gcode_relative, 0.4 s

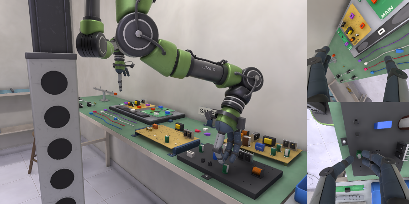R 312 -323 65, 0 0 -100, 98 18 0, 18, tips 0 -18 145, 12 17 147, -12 17 147. L 295 491 222, 33 43 -84, -52 -66 -55, 126, tips 0 75 145, 12 -74 147, -12 -74 147. Base. Camera -141 -709 342, 47 86 -19, 88 -47 1

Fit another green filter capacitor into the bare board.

T1 G91 G1 X0.5 Y1.6 Z-2.3 A0.0 B0.0 C0.0 S22.8
T1 M100 (thumb) 0.0 -2.9 0.0
T1 M100 (index) 0.0 3.6 -0.9
T1 M100 (middle) 0.0 2.6 -0.9
